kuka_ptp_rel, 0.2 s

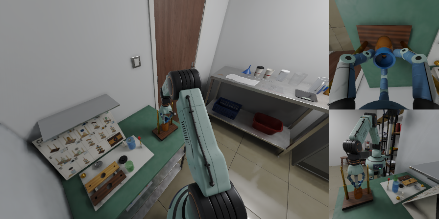R joints 28 43 85 3 48 -92, 510 -272 143, 1 0 -100, 47 88 1, 47, tips 0 -31 146, 28 16 146, -26 15 146. Torso joints 319. Base. Camera 32 154 781, 58 -51 -64, -66 -75 0

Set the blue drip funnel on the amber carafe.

PTP_REL {A1 -0.03, A2 0.46, A3 -0.02, A4 0.02, A5 -0.45, A6 -0.01}
GRIP(32.2)
